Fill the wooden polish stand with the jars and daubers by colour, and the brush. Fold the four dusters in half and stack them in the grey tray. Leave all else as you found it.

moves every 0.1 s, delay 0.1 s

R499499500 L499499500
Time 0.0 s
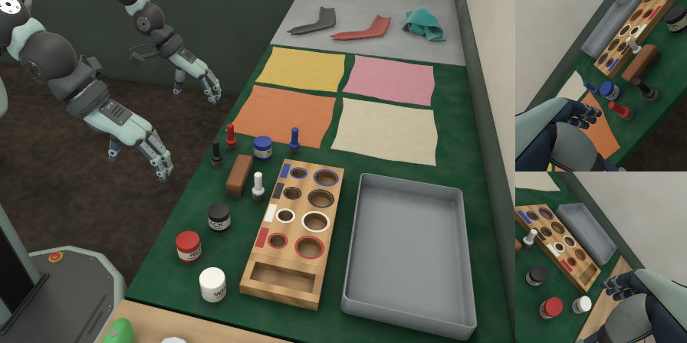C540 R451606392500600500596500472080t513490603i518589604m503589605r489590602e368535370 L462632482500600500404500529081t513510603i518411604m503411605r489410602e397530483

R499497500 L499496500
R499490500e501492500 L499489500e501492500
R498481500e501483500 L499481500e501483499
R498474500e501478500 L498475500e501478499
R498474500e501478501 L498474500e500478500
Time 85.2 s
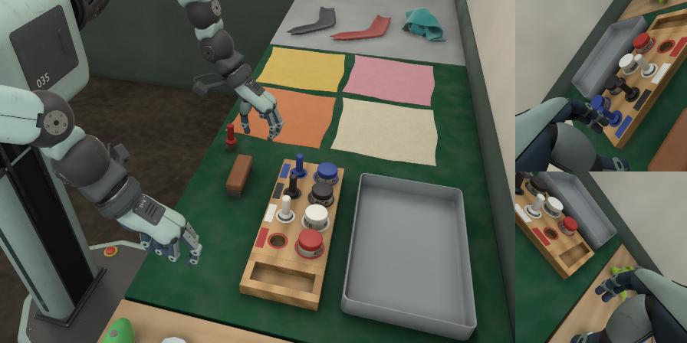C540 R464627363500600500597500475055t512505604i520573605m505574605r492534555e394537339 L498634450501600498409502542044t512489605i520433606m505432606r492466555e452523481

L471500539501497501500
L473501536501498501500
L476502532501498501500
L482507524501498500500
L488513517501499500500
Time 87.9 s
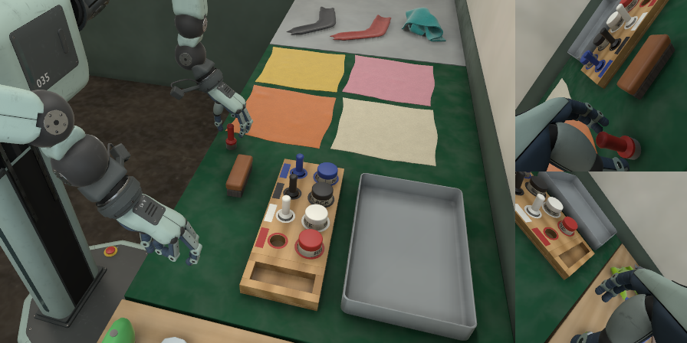C540 R464627363500600500597500475055t512505604i520573605m505574605r492534555e394537339 L483649472500600500407500537043t512489605i520433606m505433606r492466555e462531493

Lt500494500i500506500m500505500
Lt500494500i500506500m500506500
Lt500494500i500506500m500506500
Lt500494500i500506500m500506500
Lt500494500i500506500m500506500
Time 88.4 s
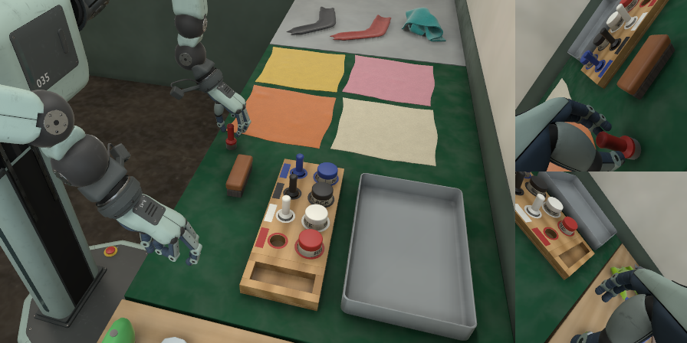C540 R464627363500600500597500475055t512505604i520573605m505574605r492534555e394537339 L483649472500600500407500537024t512479605i520443606m505443606r492466555e462531493

Lt500494500i500506500m500506500
Lt500493500i500507500m500506500
Lt500493499i500507499m500506499
Lt500498499i500502499m500506499
Lt501493498i500504499m500502499
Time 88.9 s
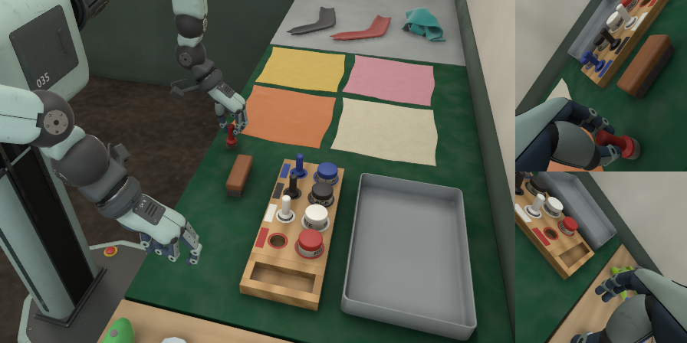C540 R464627363500600500597500475055t512505604i520573605m505574605r492534555e394537339 L483649472500600500407500537011t512474606i520449606m505450606r492466555e462531493

Lt501488496i499505498m500502498r500500499
Lr500500497
Lt501490498
Lm500504499
L499496501t502491498i499506498r500500498
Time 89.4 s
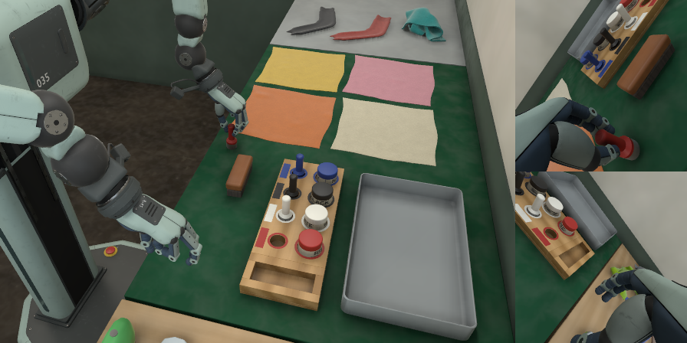C540 R464627363500600500597500475055t512505604i520573605m505574605r492534555e394537339 L483649472500600500407500537010t512472605i520449606m506450605r492466553e462531493

L499491501r500500498
L499484501r500500498
L499478500t503490497r500499498
L500473495
L502472486500501500500
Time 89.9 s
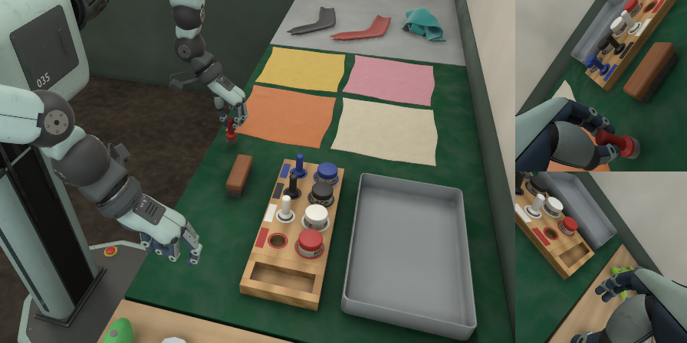C540 R464627363500600500597500475055t512505604i520573605m505574605r492534555e394537339 L483643472500600500407500537010t512472605i521450606m506450605r492466550e458526493

L505478474500503500500
L508488463501505500500
L509497456500505500500
L509500453500505500500
L509500453500506500500i498507498m499504498r500500499
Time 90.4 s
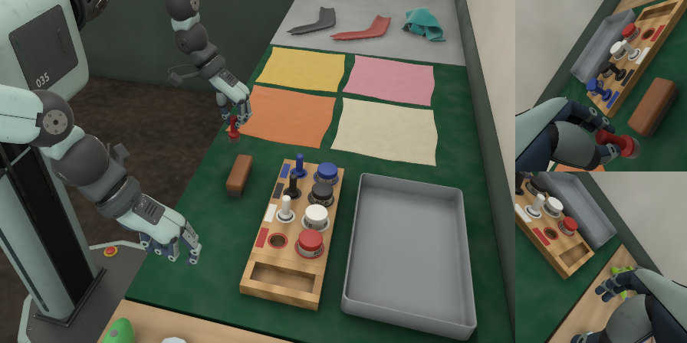C540 R464627363500600500597500475055t512505604i520573605m505574605r492534555e394537339 L486634457500600501409500542010t513472605i521449606m506450605r492465549e448519482

L509499455500506500500t502490497
L508499455499506500500r500499499e503512484
L509500455499505500500t502489497r500499499e508514488
L509500454499505500500e512516491
L509499454500506500500e513518490
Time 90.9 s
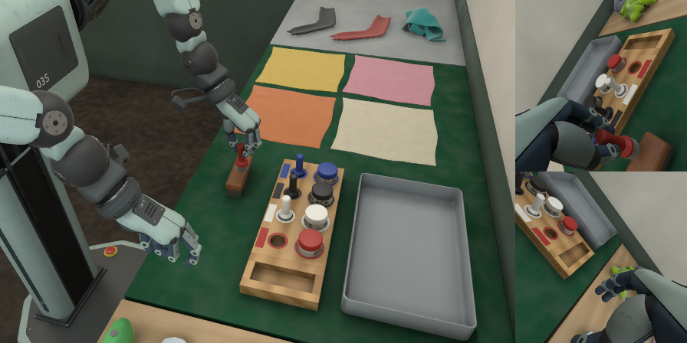C540 R464627363500600500597500475055t512505604i520573605m505574605r492534555e393538339 L491635431499600500414499551010t513472605i520449606m505451605r492464548e448525471

L509499454500506499500i499508498e513520490
L510499455500505499500r500500499e513523489
L512499456500505500500e514526489
L515499457499505500500e511527486
L519500462499505500500e510529485
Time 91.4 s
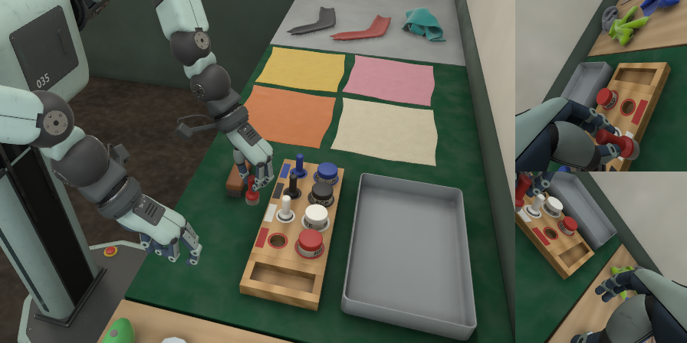C540 R464627363500600500597500475055t512505604i520573605m505574605r492534555e393537339 L496634406499600501420499560009t513472605i521450606m505451605r492464547e454535466

L523501470500505499500e511530489
L523504479500504499500
L516511487499503500500
L509514494499502500500
L503512499
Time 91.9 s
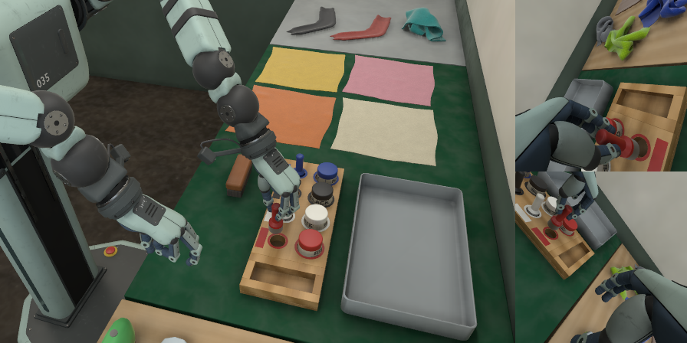C540 R465627363500600500597500475055t512505604i520573605m505574605r492534555e394537339 L507637391499600501425499566009t513472605i521450606m505451605r492464547e459549459

L500508500
hold
Li497508497
L499499502
hold
